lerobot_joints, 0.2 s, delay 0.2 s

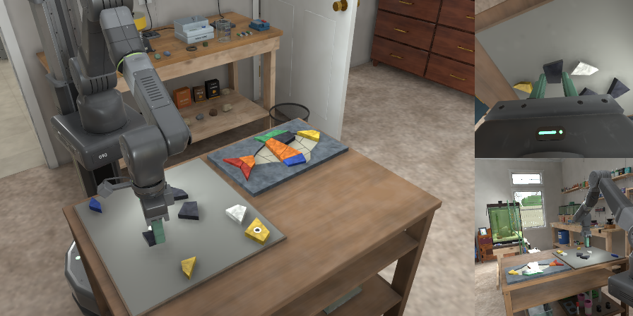R joints 8 54 66 0 59 -79, 652 -146 64, 0 0 -100, -95 32 0, 32. Torso joints 483. Base. Camera 1300 -426 719, -65 52 -56, 64 77 -3
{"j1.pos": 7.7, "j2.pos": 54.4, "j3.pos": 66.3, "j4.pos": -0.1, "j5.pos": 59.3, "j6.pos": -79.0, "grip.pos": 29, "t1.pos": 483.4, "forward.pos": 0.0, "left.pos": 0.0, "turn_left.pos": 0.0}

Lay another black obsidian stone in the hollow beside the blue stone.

{"j1.pos": -4.3, "j2.pos": 50.5, "j3.pos": 72.7, "j4.pos": 0.1, "j5.pos": 56.9, "j6.pos": -69.4, "grip.pos": 1, "t1.pos": 483.4, "forward.pos": 0.0, "left.pos": 0.1, "turn_left.pos": 0.0}
